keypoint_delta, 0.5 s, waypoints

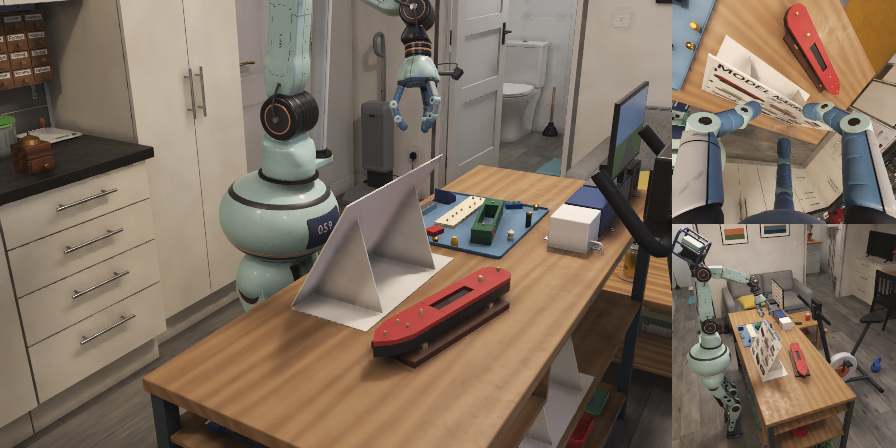R 178 363 1530, -1 92 -39, -46 -35 -82, 53, tips 0 -38 147, 28 16 147, -28 16 147. Base. Camera 719, -1 37 93, 100 2 0

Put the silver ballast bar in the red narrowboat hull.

R551524602483500532553524540t500508500i497499500m502499500 B500500500
